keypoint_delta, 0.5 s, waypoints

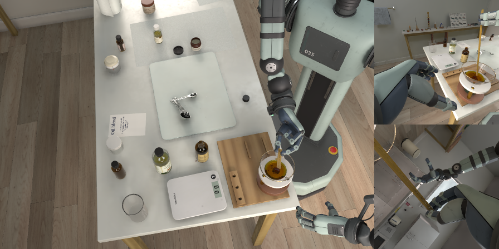R 200 892 438, -55 18 -82, 83 0 -56, 5, tips 13 29 105, 19 46 105, 6 46 106, -8 36 47. L 290 999 307, -14 68 72, 98 0 19, 72, tips 13 3 105, 18 -82 105, 3 -82 106, -10 -82 102. Base. Camera 1196, -6 86 51, 100 7 0

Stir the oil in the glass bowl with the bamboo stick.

R500500501503500496496500502t501515495i500493497m499493497r500500500 L500500500504499501495500500t500501499i500500500m500500500r500500500 B500500500
